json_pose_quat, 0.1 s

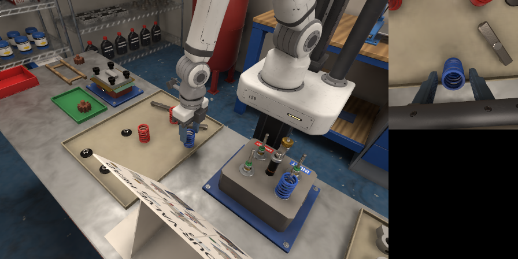R 421 -121 54, 0 1 -100, -100 1 0, 50. Base. Camera 841 207 570, -59 -44 -68, -64 77 6
{"arm": {"position": [0.421, -0.121, 0.054], "rotation": [0.001, -0.703, 0.711, 0.003], "gripper": 0.050}, "base": [0.000, 0.000, 0.000]}

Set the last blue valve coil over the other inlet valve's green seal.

{"arm": {"position": [0.420, -0.121, 0.047], "rotation": [0.002, -0.703, 0.711, 0.002]}}
